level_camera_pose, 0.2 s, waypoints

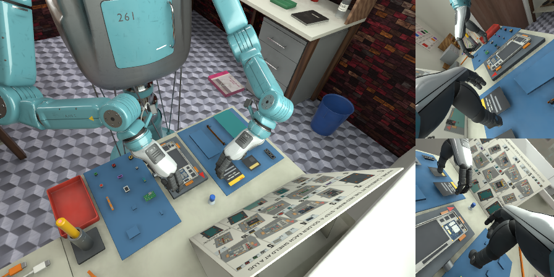R -67 563 306, 0 100 0, 77 0 -63, 53, tips 17 6 121, 17 94 124, 5 53 106. L 123 589 381, 0 100 -1, 76 0 65, 81, tips 15 1 124, 21 -94 125, 4 -94 125. Base. Camera 641, 7 77 63, 100 -9 0
R483641326500600500577500437053t500500500i500500500m500500500 L531647345500600499576500565081t500500500i500500500m500500500 B500500500

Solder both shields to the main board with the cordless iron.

R483641326500600500577500437096t499482502i505511501m502546520
